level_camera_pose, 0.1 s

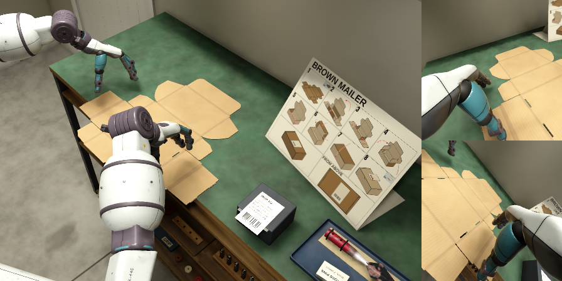R -123 938 801, 14 98 -10, 51 2 86, 119, tips 21 -14 152, 30 130 154, 5 130 155. L -341 955 1174, 13 93 -34, -77 -12 -62, 119, tips 21 14 152, 30 -130 154, 6 -131 154. Base. Camera 1866, -1 73 68, 100 1 0
R469734450514598490551502586119t500500500i500500500m500500500 L415739543513593466423488438119t500500500i500500500m500500500 B500500500

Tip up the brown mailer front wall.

R461734452532595498529492595119 L423739552534581452421497439119m500501501
